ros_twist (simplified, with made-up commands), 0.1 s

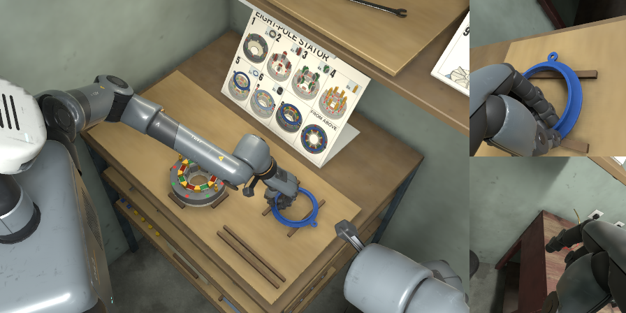R 555 -243 494, 0 0 -100, 100 0 0, 71, tips 17 -13 122, 29 105 124, 6 44 75, -13 40 67. L 546 201 41, -14 5 -99, -92 36 15, 1, tips 17 -37 123, 24 -55 124, 6 -55 124, -13 -40 64. Base. Camera 241 -392 1200, 17 55 -82, 95 -31 -1

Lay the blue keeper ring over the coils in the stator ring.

right_twist: {linear: {x: 0.000, y: 0.000, z: 0.000}, angular: {x: 0.00, y: 0.00, z: 0.00}}
right_gripper: {position: 0.071}
right_thumb: {thumb_x: 0.000, thumb_y: 0.000, thumb_z: 0.000}
right_index: {index_x: 0.000, index_y: 0.000, index_z: 0.000}
right_middle: {middle_x: 0.000, middle_y: 0.000, middle_z: 0.000}
right_ring: {ring_x: 0.000, ring_y: 0.000, ring_z: 0.000}
left_twist: {linear: {x: -0.025, y: 0.032, z: 0.082}, angular: {x: -0.09, y: -0.06, z: -0.67}}
left_gripper: {position: 0.000}
left_thumb: {thumb_x: 0.000, thumb_y: 0.000, thumb_z: 0.000}
left_index: {index_x: 0.000, index_y: 0.009, index_z: -0.001}
left_middle: {middle_x: 0.000, middle_y: 0.000, middle_z: 0.000}
left_ring: {ring_x: 0.000, ring_y: 0.000, ring_z: -0.011}
cmd_vel: {linear: {x: 0.000, y: 0.000}, angular: {z: 0.00}}
